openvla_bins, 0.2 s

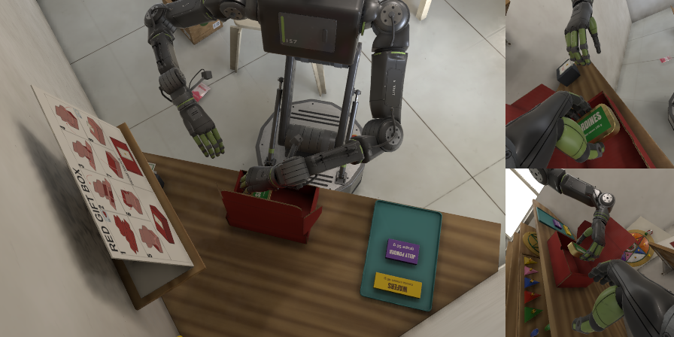R -123 -76 1516, 24 71 67, 52 49 -70, 79, tips 15 0 125, 21 94 125, 4 94 126, -12 95 121, -28 95 107. L 30 50 1463, 10 40 91, 96 20 -20, 54, tips 16 -11 124, 21 -80 125, 4 -81 125, -13 -81 122, -27 -90 109. Base. Camera 2315, -9 -40 -91

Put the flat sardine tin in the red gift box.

128 128 128 128 128 128 210 128 128 128 128 128 128 128 128 128 128 128 128 128 128 128 121 142 135 129 128 129 105 128 128 128 128 128 128 128 128 128 128 128 128 128 128 128 128 128 128
